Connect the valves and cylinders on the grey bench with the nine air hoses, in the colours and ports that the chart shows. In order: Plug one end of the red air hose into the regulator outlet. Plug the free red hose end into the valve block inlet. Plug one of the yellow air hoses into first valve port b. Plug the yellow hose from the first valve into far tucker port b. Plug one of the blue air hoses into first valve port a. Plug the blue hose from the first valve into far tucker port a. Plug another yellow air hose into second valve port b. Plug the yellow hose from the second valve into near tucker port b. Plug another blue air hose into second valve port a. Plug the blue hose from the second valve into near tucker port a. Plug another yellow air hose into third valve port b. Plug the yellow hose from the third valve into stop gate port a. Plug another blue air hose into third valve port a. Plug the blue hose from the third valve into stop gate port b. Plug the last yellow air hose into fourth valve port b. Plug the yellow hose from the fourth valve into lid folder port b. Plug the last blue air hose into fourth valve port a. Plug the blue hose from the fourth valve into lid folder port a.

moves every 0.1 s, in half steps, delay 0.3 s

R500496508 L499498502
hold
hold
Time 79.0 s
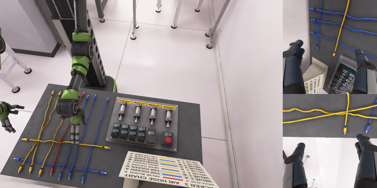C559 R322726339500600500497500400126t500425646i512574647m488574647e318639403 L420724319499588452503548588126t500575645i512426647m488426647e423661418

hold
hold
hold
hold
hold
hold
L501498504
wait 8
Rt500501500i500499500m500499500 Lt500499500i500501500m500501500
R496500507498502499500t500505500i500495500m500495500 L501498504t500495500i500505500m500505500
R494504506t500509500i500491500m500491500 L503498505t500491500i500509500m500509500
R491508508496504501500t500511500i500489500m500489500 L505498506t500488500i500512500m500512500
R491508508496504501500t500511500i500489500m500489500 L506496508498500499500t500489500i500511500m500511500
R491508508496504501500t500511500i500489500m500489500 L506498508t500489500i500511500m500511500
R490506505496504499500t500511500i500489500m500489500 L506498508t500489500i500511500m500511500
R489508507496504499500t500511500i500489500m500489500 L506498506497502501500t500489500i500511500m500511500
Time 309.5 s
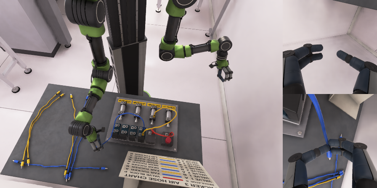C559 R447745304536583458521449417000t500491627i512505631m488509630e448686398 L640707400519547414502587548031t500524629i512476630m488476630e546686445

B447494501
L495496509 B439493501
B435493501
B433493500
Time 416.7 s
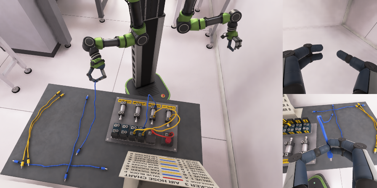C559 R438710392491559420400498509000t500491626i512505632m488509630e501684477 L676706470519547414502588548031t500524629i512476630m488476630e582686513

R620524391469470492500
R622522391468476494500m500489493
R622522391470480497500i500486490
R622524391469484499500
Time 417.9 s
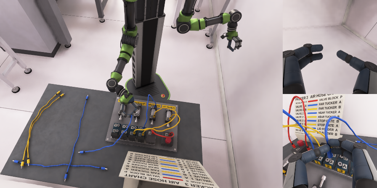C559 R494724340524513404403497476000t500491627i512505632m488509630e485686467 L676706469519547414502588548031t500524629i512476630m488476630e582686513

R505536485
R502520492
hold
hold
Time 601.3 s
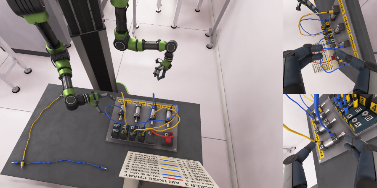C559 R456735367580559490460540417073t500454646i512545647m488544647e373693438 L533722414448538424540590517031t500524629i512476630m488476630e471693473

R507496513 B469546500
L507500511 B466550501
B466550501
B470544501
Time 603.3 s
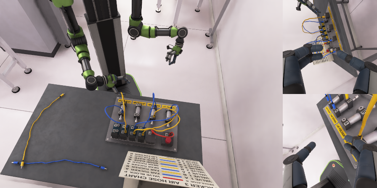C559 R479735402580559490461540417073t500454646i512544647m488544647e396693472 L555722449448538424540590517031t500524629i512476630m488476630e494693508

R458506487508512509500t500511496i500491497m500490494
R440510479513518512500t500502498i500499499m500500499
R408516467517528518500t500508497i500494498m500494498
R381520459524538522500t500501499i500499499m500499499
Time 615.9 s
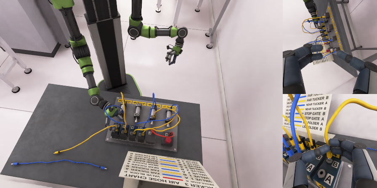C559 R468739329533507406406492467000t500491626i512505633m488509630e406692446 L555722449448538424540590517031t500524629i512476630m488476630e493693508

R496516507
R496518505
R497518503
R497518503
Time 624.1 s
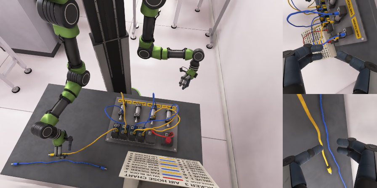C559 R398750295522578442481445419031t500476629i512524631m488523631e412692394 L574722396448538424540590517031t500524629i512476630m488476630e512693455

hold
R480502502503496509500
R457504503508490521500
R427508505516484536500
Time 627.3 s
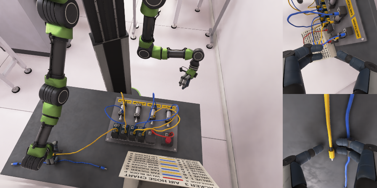C559 R374767297500600500504500400024t500479629i512520631m488520631e399670351 L574722396448538424540590517031t500524629i512476630m488476630e512693455

Rt500504501i500495500m500495500
Rt500504501i500495500m500495500
Rt500504501i500495500m500495500
R499500502t500504501i500495500m500495500
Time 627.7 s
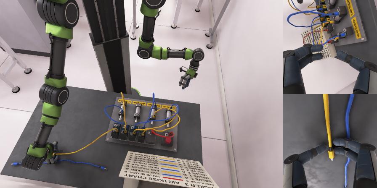C559 R374768297500600500505500400014t500484629i512515631m488515631e399670351 L574722396448538424540590517031t500524629i512476630m488476630e512693455

Rt500499501i500495500m500500499
Rt500499500i500495500m500501499
Ri500494500
Ri500494500
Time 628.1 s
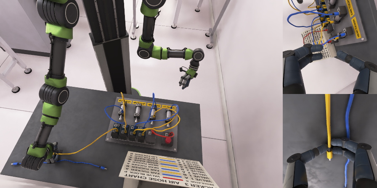C559 R374767297500600500505500400006t500488630i512510631m488511632e399670351 L574722396448538424540590517031t500524629i512476630m488476630e512693455

Ri500494500
Ri500499499
R501498504t500507496i500495496m500495497
R501492504498500499500t500512492i500491493m500490495
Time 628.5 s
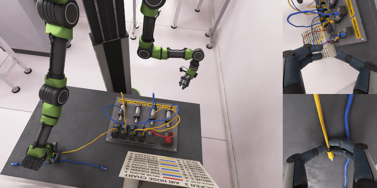C559 R374767296500600500505500400006t500486629i512505632m488513631e399670351 L574722396448538424540590517031t500524629i512476630m488476630e512693455

R501484504494500498500t500516489i500488491m500487493
R501468504485500489500i500488492
R502456507474502475500t500514491
R506446508465504464500
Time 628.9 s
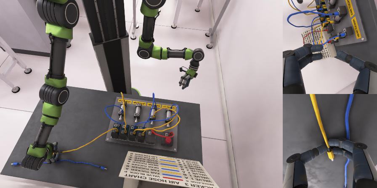C559 R374767296500600500505500400003t500488628i512505630m488511630e399672352 L573722396448538424540590517031t500524629i512476630m488476630e512693455

R508444509461506456500
R506458506468504467500
R505476504481502479500
hold
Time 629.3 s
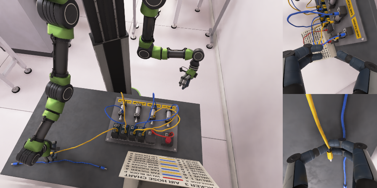C559 R375761297513598486502486401002t500488628i512504630m488510629e399680365 L573722396448538424540590517031t500524629i512476630m488476630e512693455

R502496501
hold
hold
hold
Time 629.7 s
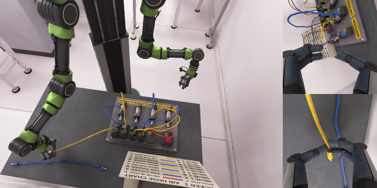C559 R376757297525594475498475403001t500489627i512504630m488510629e399682369 L573722396448538424540590517031t500524629i512476630m488476630e512693455

hold
R501498504
hold
hold
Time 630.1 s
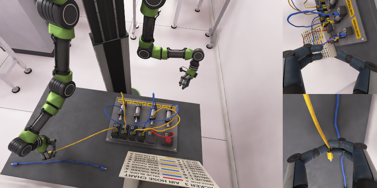C559 R376756297525594476498475403001t500489627i512504630m488510629e399682369 L573722396448538424540590517031t500524629i512476630m488476630e512693455

hold
hold
hold
hold
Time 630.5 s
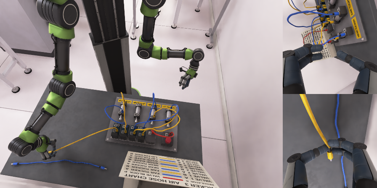C559 R376756297525594476498475403001t500489627i512503629m488510629e399682370 L573722396448538424540590517031t500524629i512476630m488476630e512693455

hold
hold
hold
hold
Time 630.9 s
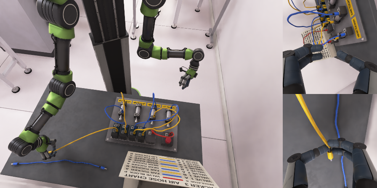C559 R376756297525594476498475403000t500489627i512503629m488511630e399682370 L573722396448538424540590517031t500524629i512476630m488476630e512693455

hold
hold
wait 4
R506490506494526494500
R512482510490550486500
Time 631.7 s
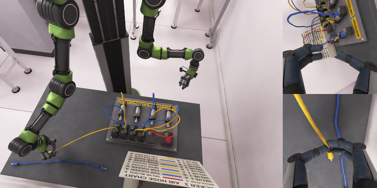C559 R376756297525594476498475403000t500490627i512502629m488511630e399682370 L573722396448538424540590517031t500524629i512476630m488476630e512693455

R517476514485572481500
R519472514482580476500
R524466516485584466500
R528460517486578456500
R531452520476542457500
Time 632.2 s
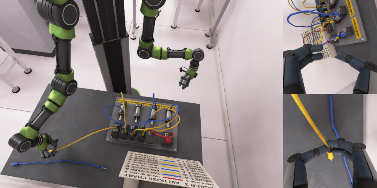C559 R378754298523591464471471409000t500490626i512502629m488511630e401686378 L573722396448538424540590517031t500524629i512476630m488476630e512693455

R533450521463508465500
R535446523463508463500
R537440524474526454500
R542432528488542444500
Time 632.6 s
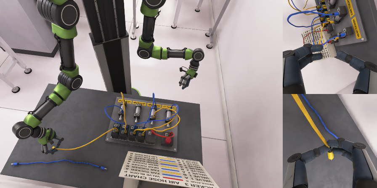C559 R382748300525581447435474429000t500490626i512502629m488511630e405690389 L574722396448538424540590517031t500524629i512476630m488476630e512693455

R545422531494544439500
R549412536492536445500
R550406541487528454500
R551402545481518467500
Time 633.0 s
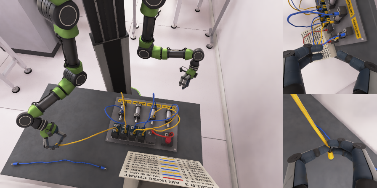C559 R388738303534566433421482442000t500490626i512502629m488511630e410692399 L573722396448538424540590517031t500524629i512476630m488476630e512693455

R550400547477512478500
R550400549475506486500
R547400550474504490500
R542408547476504490500
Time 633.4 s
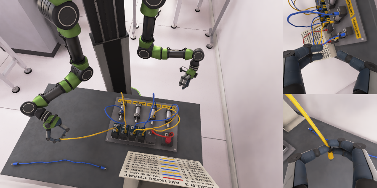C559 R396722309537552423410500456000t500490626i512503630m488511630e418693410 L574722396448538424540590517031t500524629i512476630m488476630e512693455

R536420540480506492500
R523446526485504493500
hold
hold
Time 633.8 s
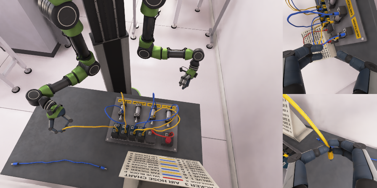C559 R404707316537539416409499459000t500490626i512503630m488511630e427692419 L574722396448538424540590517031t500524629i512476630m488476630e512693455

R499498502
hold
hold
hold
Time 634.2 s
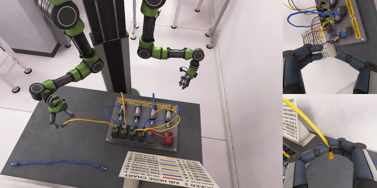C559 R406701318537534414408499461000t500490626i512504630m488511630e429692421 L574722396448538424540590517031t500524629i512476630m488476630e512693455

hold
hold
R497500501
hold
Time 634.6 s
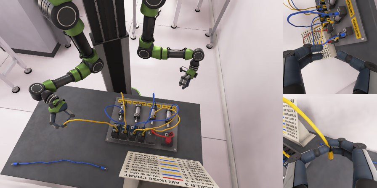C559 R406701318537534414408499461000t500490626i512504630m488511630e429692421 L574722396448538424540590517031t500524629i512476630m488476630e512693455

hold
hold
hold
hold
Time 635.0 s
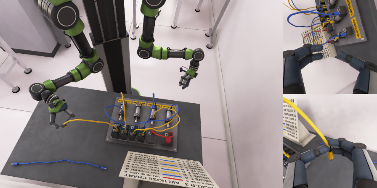C559 R406702318537534414408499461000t500490626i512504630m488511630e429692421 L574722396448538424540590517031t500524629i512476630m488476630e512693455

hold
B497502500
B490507500
B481513500
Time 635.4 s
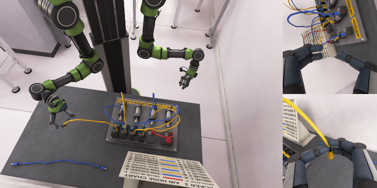C559 R406702318537534414408499461000t500490626i512504630m488511630e429692421 L574722396448538424540590517031t500524629i512476630m488476630e512693455

B471520500
B461527500
B454532500
B448536500
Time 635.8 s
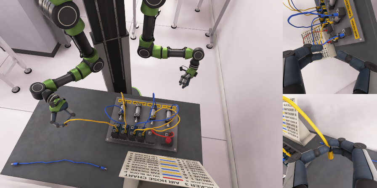C559 R407702323537535414408500461000t500490626i512504630m488511630e431692429 L574722401448538424540590517031t500524629i512476630m488476630e513693463

B445538500
B443539499
B444539499
B445538500
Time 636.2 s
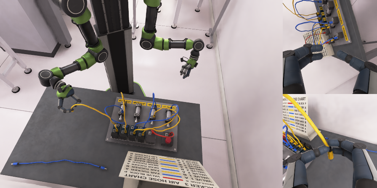C559 R412701348537534414408499461000t500491626i512504630m488511630e436692453 L579722425448538423540590517031t500524629i512476630m488476630e518693487

B449535500
R500500500t500511494 B455531500
B462526500
B471520500
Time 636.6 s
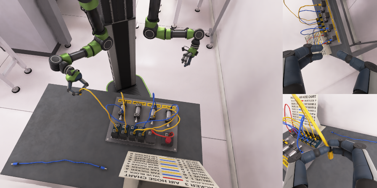C559 R417701375537534414408499461000t500491625i512504631m488511630e441692480 L585722452448538424540590517031t500524629i512476630m488476630e524693514

B480513500
B491507500
B499506500
B506512500
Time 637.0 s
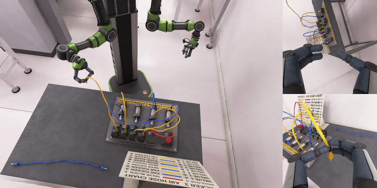C559 R421701393537534413408499461000t500491626i512504631m488511630e444692495 L589722470448537423540590516031t500524629i512476630m488476630e527693529

B511523500
B516534500
B519544499
B522552499
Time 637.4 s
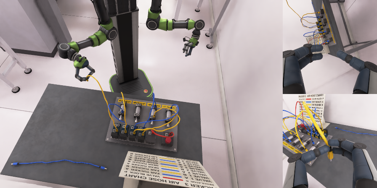C559 R423702393537534414408500461000t500491626i512504630m488511631e449692496 L591721471448538424541590517031t500524629i512476630m488476630e532693530

B525558499
B528561500
B529563500
B529564499
